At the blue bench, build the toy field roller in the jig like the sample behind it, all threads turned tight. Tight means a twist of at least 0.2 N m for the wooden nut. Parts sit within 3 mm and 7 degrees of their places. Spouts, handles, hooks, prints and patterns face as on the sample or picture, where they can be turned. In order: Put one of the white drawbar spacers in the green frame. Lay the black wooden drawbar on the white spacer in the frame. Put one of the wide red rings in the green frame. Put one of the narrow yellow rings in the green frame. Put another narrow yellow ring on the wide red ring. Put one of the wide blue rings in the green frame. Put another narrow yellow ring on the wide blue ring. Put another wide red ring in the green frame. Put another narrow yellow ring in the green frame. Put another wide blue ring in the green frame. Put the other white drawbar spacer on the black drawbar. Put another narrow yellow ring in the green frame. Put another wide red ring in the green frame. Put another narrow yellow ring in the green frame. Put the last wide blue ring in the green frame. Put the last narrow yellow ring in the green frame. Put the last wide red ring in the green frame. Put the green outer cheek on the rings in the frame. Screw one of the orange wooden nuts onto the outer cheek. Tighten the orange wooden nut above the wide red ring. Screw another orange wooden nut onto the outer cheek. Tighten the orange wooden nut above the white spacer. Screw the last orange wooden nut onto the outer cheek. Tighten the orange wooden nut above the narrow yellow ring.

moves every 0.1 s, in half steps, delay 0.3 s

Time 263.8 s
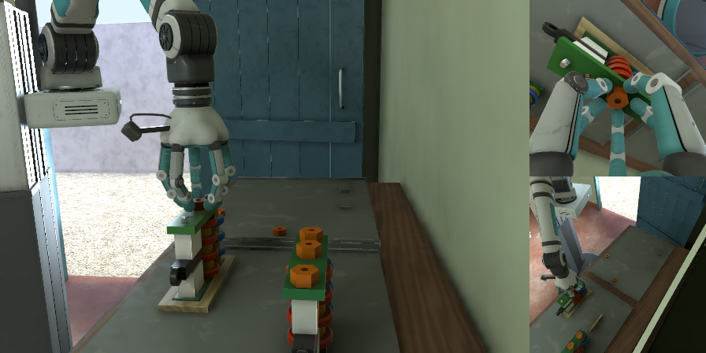C513 R472553440500600500533500595035t500475647i524493646m515520647r485521647l476492646e421432506

R499500503499506498500t500501500i499500500m499499500r501499500l501501500
R499502503499510498500t500505500i496501500m497496500r503496500l504502500
R498502501
R498500501500502500500t500505500i496501500m497496500r503496500l504501500
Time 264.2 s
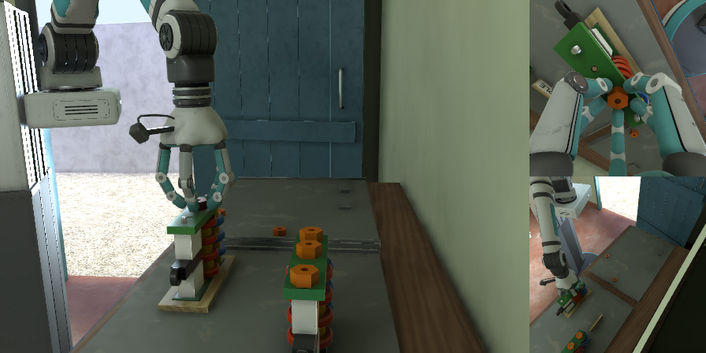C513 R472553440500600500515500599035t500475647i524493646m515520647r485520647l476492646e421432506

Rt500504500i496501500m497496500r503496500l505501500
R498500501500508500500t500500499i496501500m499500500r500499500l504501500
R498502501500544500500t500506497i493502497m495493496r505493496l507502497
R498504501500582500500t500511494i486505492m490487491r509487491l513505492
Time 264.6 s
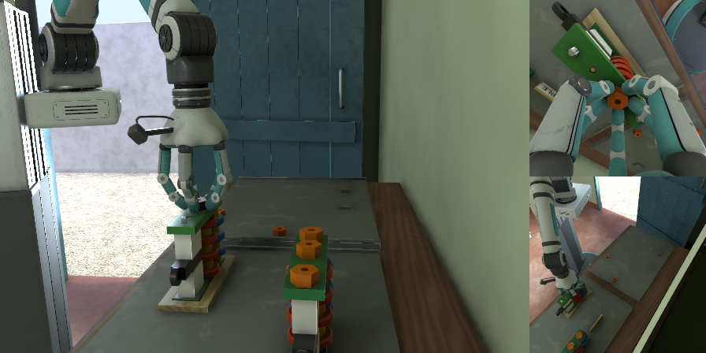C513 R472554440500600500519500598027t500479647i521493646m513517647r487517647l479493646e421432506

R498504501500598500500t500515492i481508488m486483487r513482487l519506488
R498504501500602500500i482508488
R499504503500602500500i483508489m485485488
R498502504500602500500r511483488l517505489
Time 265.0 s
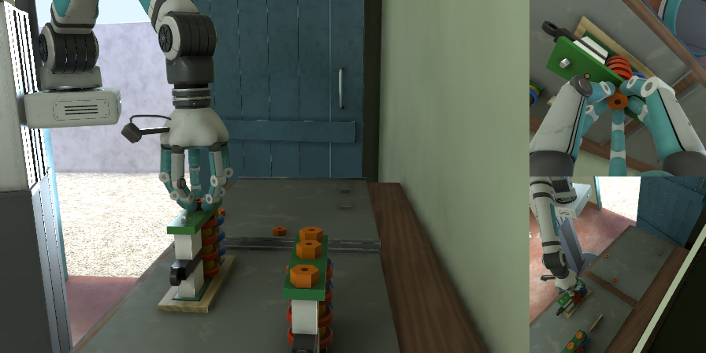C513 R472554440500600500557500582023t500481646i518493646m513515646r489516646l482494646e421432506

R498502504500602500500m485486488
R499502503500602500500
R499502503500604500500
R499502503500602500500i484509489m484487489l517503490
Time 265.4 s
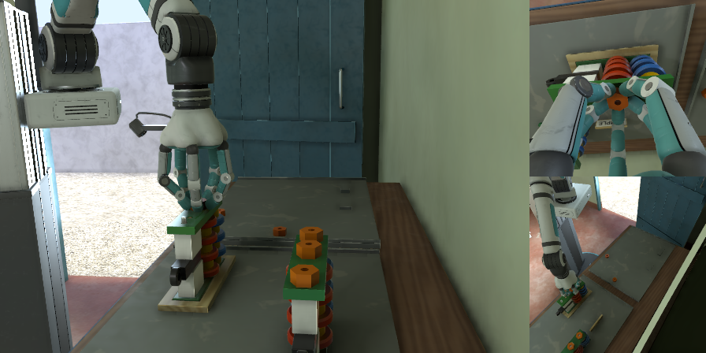C513 R472554440500600500598500519022t500482645i517493646m513514646r489516646l482495646e421432506

R499502503500588500500
R499502503500572500500i484512489m481489489l518500490
R498502501500558500500m479490489r509482489
R498502501500546500500t500512494i485514489m477491489l518499491
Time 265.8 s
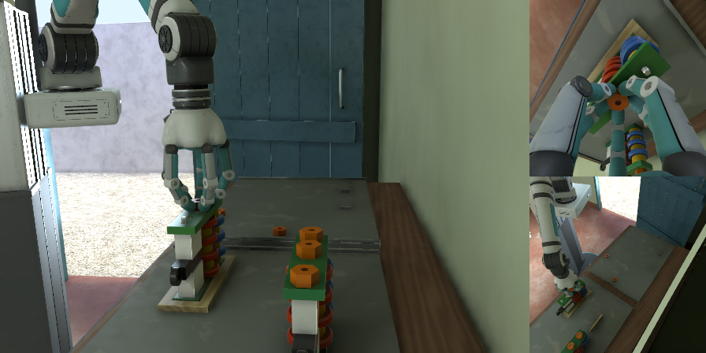C513 R472554440500600500589500454022t500482645i517492645m515513646r490516646l482496645e421432506

R498502501500536500500
R498502501500526500500i486515489m475492488r507481489l518497490
R498504501500516500500i486516489m475493488r507480488l518496490
hold
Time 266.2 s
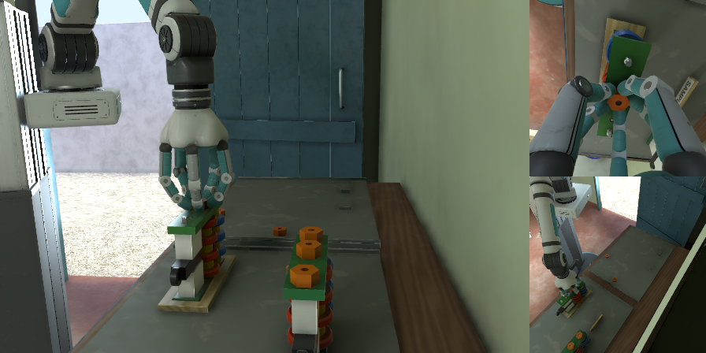C513 R472554440500600500559500419023t500482645i516491645m517512646r491517646l483497645e421432506

Rt501512494i486517489m473493488l518496490
hold
Rt501509496i488510492m481492491r507486492l514498493
R500502500t500503499i496505498m494497498r502494498l505500498
